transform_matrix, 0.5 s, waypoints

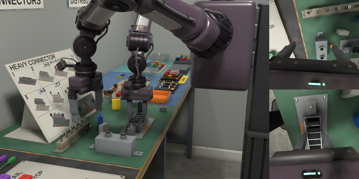R 335 5 44, 0 0 -100, 100 0 0, 43. L 427 242 133, 0 0 -100, -21 -98 0, 110. Base. Camera 11 1108 464, 28 -92 -26, -96 -29 0
right matrix: 0.002 1.000 -0.004 0.335 1.000 -0.002 0.000 0.005 0.000 -0.004 -1.000 0.044; gripper: 0.043
left matrix: 0.977 -0.213 -0.001 0.427 -0.213 -0.977 -0.001 0.242 0.000 0.001 -1.000 0.133; gripper: 0.110
base: 0.000 0.000 0.000

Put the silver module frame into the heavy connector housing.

right matrix: 0.002 1.000 -0.005 0.335 1.000 -0.002 -0.001 0.005 -0.001 -0.005 -1.000 0.044; gripper: 0.057
left matrix: 0.977 -0.213 0.000 0.427 -0.213 -0.977 -0.001 0.242 0.000 0.001 -1.000 0.133
